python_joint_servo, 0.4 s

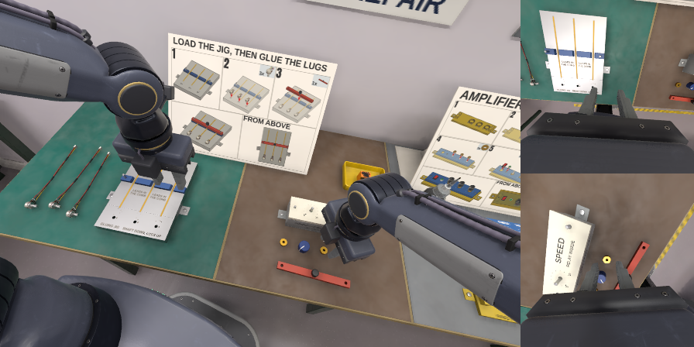R joints 34 35 41 115 -56 54 -86, 411 -230 54, 0 0 -100, -79 -61 0, 32. L joints -43 16 -22 118 -16 55 43, 351 122 163, 0 0 -100, 22 -98 0, 37. Torso joints 536. Base. Camera 178 -111 575, 54 16 -83, 40 -91 8
right.servo_j([0.599, 0.610, 0.716, 1.999, -0.973, 0.946, -1.497])
right.gripper.move(0.032)
left.servo_j([-0.747, 0.278, -0.390, 2.062, -0.272, 0.964, 0.758])
left.gripper.move(0.037)
torso.move(0.536)
base.move(0.000, 0.000, 0.000)

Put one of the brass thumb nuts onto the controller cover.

right.servo_j([0.599, 0.617, 0.711, 1.998, -0.980, 0.941, -1.502])
left.servo_j([-0.747, 0.278, -0.390, 2.063, -0.273, 0.964, 0.759])
